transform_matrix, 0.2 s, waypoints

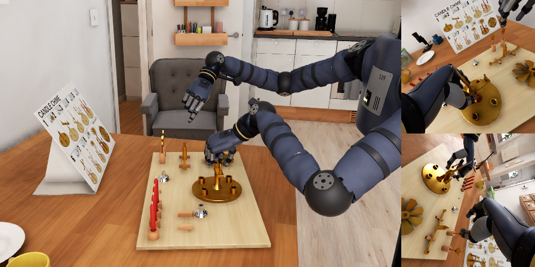R 626 -236 186, 43 3 -90, 9 99 8, 19, tips 15 23 124, 16 70 125, 7 43 75, -10 40 66, -21 39 59. L 540 -36 110, 5 -28 -96, -100 6 -7, 17, tips 15 -25 124, 16 -69 125, 6 -44 74, -10 -40 66, -21 -40 59. Base. Camera 582 1019 592, 1 -94 -35, -100 -1 1
right matrix: -0.899 0.088 0.429 0.626 0.112 0.993 0.032 -0.236 -0.423 0.077 -0.903 0.186; gripper: 0.019; thumb: 0.015 0.023 0.124; index: 0.016 0.070 0.125; middle: 0.007 0.043 0.075; ring: -0.010 0.040 0.066; little: -0.021 0.039 0.059
left matrix: -0.080 -0.995 0.052 0.540 -0.959 0.063 -0.276 -0.036 0.271 -0.072 -0.960 0.110; gripper: 0.017; thumb: 0.015 -0.025 0.124; index: 0.016 -0.069 0.125; middle: 0.006 -0.044 0.074; ring: -0.010 -0.040 0.066; little: -0.021 -0.040 0.059
base: 0.000 0.000 0.000

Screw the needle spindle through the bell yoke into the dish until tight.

right index: 0.015 0.071 0.125; middle: 0.006 0.043 0.075; ring: -0.010 0.040 0.065
left matrix: -0.082 -0.995 0.050 0.540 -0.958 0.065 -0.279 -0.040 0.274 -0.071 -0.959 0.110; gripper: 0.013; thumb: 0.014 -0.027 0.125; index: 0.015 -0.066 0.126; middle: 0.006 -0.044 0.075; ring: -0.010 -0.040 0.067; little: -0.021 -0.039 0.059
